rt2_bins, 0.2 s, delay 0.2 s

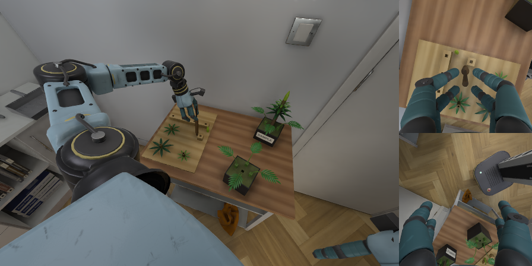R 339 -136 249, 0 0 -100, -87 50 0, 112, tips 19 -66 131, 19 66 131, -19 66 131, -19 -66 131. L 420 468 148, 20 -21 -96, -73 -68 0, 22, tips 19 20 131, 19 -19 130, -19 -19 130, -19 19 130. Base. Head 49 50. Camera 104 60 635, 43 49 -76, 75 -66 0

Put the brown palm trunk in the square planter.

0 128 128 128 128 128 128 0 128 128 128 128 128 128 128 128 128 128 128 128 128 128 126 128 128 128 197 128 128 128 128 128 128 128 128 128 128 128 128 128 128 128 128 128
